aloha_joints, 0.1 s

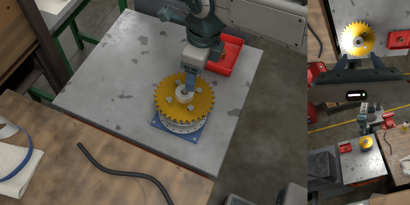R joints 15 13 -11 95 3 72 -26, 487 -185 175, 0 0 -100, 1 -100 0, 72. Torso joints 435. Camera 383 213 702, 26 -46 -85, -90 -44 -4
[0.253, 0.223, -0.188, 1.656, 0.045, 1.265, -0.458, 0.65, 0.435]

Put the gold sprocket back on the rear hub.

[0.258, 0.187, -0.192, 1.655, 0.038, 1.305, -0.465, 0.65, 0.435]
